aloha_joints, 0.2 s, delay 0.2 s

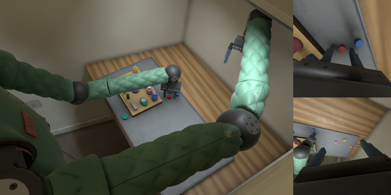R joints 73 15 -66 53 67 -110 13, 974 -127 367, -24 -12 -96, 35 -93 3, 110. L joints 26 9 -29 77 20 -96 66, 794 101 28, 0 0 -100, 64 -77 0, 48. Torso joints 939. Camera 233 -410 1085, 34 46 -82, 79 -61 -1
[0.451, 0.158, -0.510, 1.349, 0.342, -1.673, 1.150, 0.43, 1.272, 0.261, -1.158, 0.926, 1.167, -1.918, 0.235, 1.00, 0.939]

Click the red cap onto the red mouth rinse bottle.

[0.450, 0.156, -0.511, 1.341, 0.341, -1.666, 1.148, 0.24, 1.272, 0.261, -1.158, 0.926, 1.167, -1.918, 0.235, 1.00, 0.939]
